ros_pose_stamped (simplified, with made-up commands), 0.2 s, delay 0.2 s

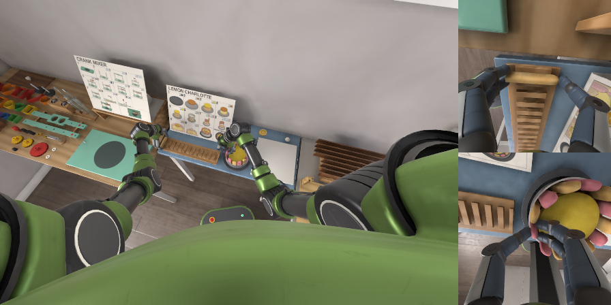R 486 -50 97, -2 -3 -100, -16 -99 3, 6, tips 0 -12 144, 12 10 146, -12 11 146. L 645 350 29, 0 0 -100, 91 -42 0, 78, tips 0 48 145, 12 -46 146, -12 -49 146. Base. Camera 94 -7 933, 41 -6 -91, -14 -99 0
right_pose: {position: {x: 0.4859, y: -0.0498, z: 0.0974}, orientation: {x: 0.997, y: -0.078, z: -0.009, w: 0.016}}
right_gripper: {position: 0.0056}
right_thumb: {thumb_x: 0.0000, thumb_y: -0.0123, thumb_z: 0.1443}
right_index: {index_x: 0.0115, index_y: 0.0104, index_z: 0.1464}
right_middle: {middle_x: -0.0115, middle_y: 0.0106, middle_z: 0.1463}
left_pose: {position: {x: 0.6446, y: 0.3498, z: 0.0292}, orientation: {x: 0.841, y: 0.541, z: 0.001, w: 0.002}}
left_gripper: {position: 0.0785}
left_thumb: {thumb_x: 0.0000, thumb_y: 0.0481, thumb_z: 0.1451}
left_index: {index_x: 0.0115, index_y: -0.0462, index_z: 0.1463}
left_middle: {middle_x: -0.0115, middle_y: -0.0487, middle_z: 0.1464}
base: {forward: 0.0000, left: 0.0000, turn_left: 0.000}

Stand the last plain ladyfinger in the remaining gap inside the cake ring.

right_pose: {position: {x: 0.4863, y: -0.0498, z: 0.0941}, orientation: {x: 0.997, y: -0.078, z: -0.008, w: 0.015}}
right_gripper: {position: 0.0000}
right_thumb: {thumb_x: 0.0000, thumb_y: -0.0072, thumb_z: 0.1423}
right_index: {index_x: 0.0115, index_y: 0.0044, index_z: 0.1444}
right_middle: {middle_x: -0.0115, middle_y: 0.0056, middle_z: 0.1443}
left_pose: {position: {x: 0.6444, y: 0.3505, z: 0.0331}, orientation: {x: 0.841, y: 0.541, z: 0.001, w: 0.002}}
left_gripper: {position: 0.0756}
left_thumb: {thumb_x: 0.0000, thumb_y: 0.0473, thumb_z: 0.1451}
left_index: {index_x: 0.0115, index_y: -0.0447, index_z: 0.1463}
left_middle: {middle_x: -0.0115, middle_y: -0.0462, middle_z: 0.1464}
base: {forward: 0.0000, left: -0.0001, turn_left: 0.000}
